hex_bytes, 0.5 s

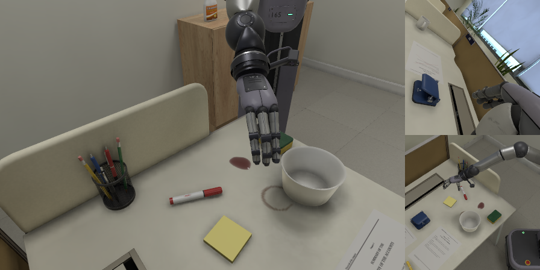R 91 265 309, 8 95 -30, -4 -29 -95, 81, tips 13 -10 103, 18 89 104, 3 90 105, -11 90 102. Camera 1262, -3 61 79, 100 5 0

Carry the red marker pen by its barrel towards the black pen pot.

370443954ADE8455F4000800800800800800800800800800800800800
